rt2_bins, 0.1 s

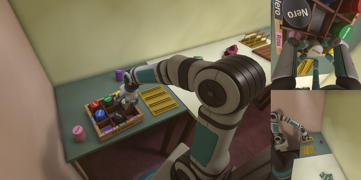R 528 -93 118, 31 -6 -95, 64 -73 25, 61, tips 0 -38 146, 36 -12 146, 23 32 146, -22 31 147, -36 -12 146. Base. Camera 87 282 786, 49 -50 -71, -70 -71 1

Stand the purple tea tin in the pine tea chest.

0 136 122 134 128 127 126 159 128 128 128 128 128 128 128 128 128 128 128 128 128 128 128 128 128 128
